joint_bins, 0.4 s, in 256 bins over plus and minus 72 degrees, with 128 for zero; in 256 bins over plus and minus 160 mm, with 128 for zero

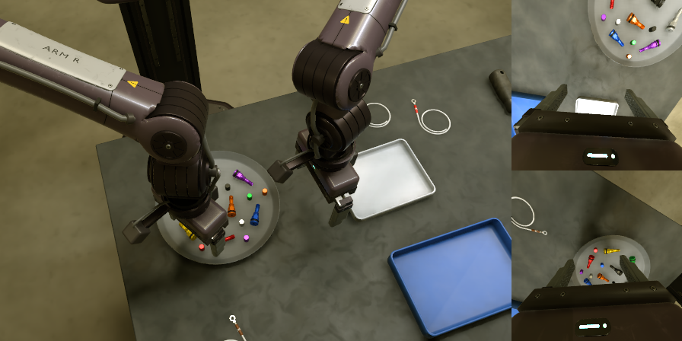R joints 104 13 -118 81 -68 17 38, 531 -60 90, -1 0 -100, -87 -50 1, 86. L joints 111 26 -126 90 -64 19 -112, 531 156 99, 0 0 -100, -99 -11 0, 110. Torso joints 724. Base. Camera 837 -70 824, -45 17 -88, 32 95 1

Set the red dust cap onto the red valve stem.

120 126 127 123 131 123 126 56 128 128 128 128 128 128 128 255 128 128 128 128
